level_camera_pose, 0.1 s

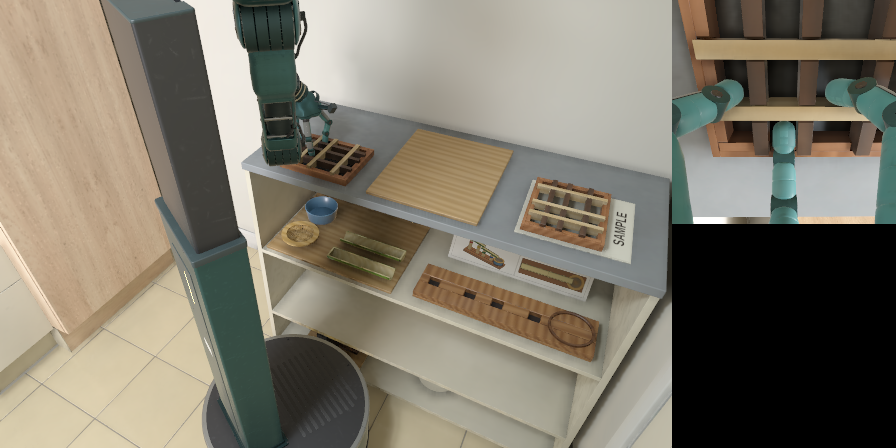R -88 729 1251, 11 99 -7, -85 6 -52, 50, tips 0 -44 152, 39 22 153, -10 6 151. Base. Camera 756, -1 64 77, 100 2 0
R478682563511599493415506448050t500500500i500500500m500500500 B500500500

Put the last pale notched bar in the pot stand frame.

R478682563511599493415506448052m498501502
